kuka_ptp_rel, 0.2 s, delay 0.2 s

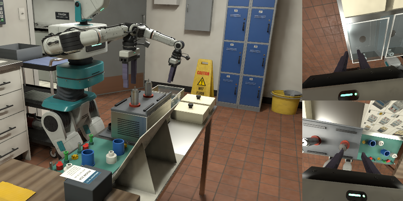R joints 103 40 -89 107 103 -96 69, 426 -153 295, 1 0 -100, -1 -100 0, 73. L joints 105 70 -124 71 102 -84 -3, 409 555 143, -19 -1 -98, -2 -100 1, 36. Torso joints 359. Base. Camera 1041 -1440 687, -34 88 -32, 93 37 3

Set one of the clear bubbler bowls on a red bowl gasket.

R: PTP_REL {A1 -3.21, A2 8.39, A3 -0.97, A4 2.74, A5 -3.60, A6 1.71, A7 -5.95}
L: PTP_REL {A1 -0.53, A2 -0.53, A3 -0.07, A4 -0.82, A5 0.24, A6 0.04, A7 -0.26}
